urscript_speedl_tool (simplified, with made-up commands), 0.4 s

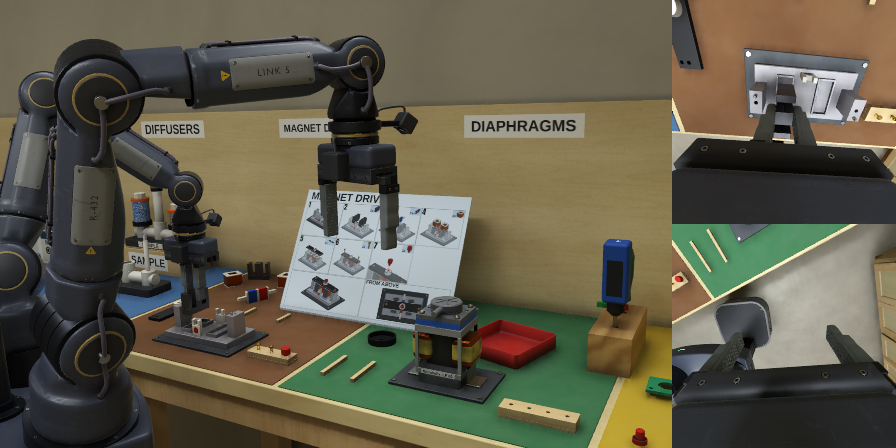R 22 189 868, 0 100 0, 62 0 -78, 110. L -315 404 1324, -1 100 0, 85 0 -52, 22. Base. Camera 499, -1 20 98, 100 4 0

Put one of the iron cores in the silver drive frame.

right: speedl(in_tool([0.000, 0.000, 0.000, 0.00, 0.00, 0.00]), a=5)
right: rq_move(0)
left: speedl(in_tool([0.002, 0.000, 0.038, -0.01, -0.02, 0.00]), a=5)
left: rq_move(255)
set_base([0.000, 0.000, 0.000])
